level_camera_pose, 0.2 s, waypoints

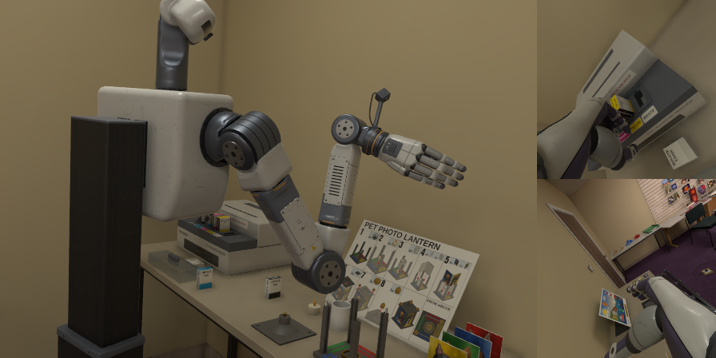R 387 108 1063, 93 36 10, 11 0 -99, 96, tips 15 -12 123, 21 106 124, 4 106 125, -13 107 122, -28 104 102. L -209 446 1831, -16 97 18, -78 -2 -62, 11, tips 15 -28 124, 15 -63 125, 6 -44 74, -10 -40 66, -21 -39 59. Base. Camera 632, 1 15 99, 100 -7 0
R597527516593536510511500401096t500500500i500500500m500500500r500500500l500500500 L448611708484597518422498438011t500500500i500500500m500500500r500500500l500500500 B500500500

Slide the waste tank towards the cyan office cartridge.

L445619704495600503421499439004t500496500i500502500
